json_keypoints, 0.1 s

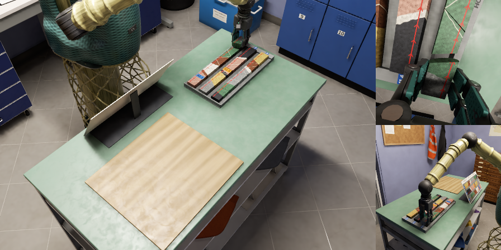R 624 347 67, -1 0 -100, -99 14 1, 47. Base. Camera 1223 -1081 1210, -35 54 -77, 84 54 0
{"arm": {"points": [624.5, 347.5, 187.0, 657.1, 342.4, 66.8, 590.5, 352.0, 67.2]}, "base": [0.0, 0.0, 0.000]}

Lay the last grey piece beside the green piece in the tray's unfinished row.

{"arm": {"points": [624.9, 345.3, 187.8, 653.6, 340.8, 67.6, 594.8, 349.2, 67.9]}, "base": [0.1, 0.1, 0.000]}
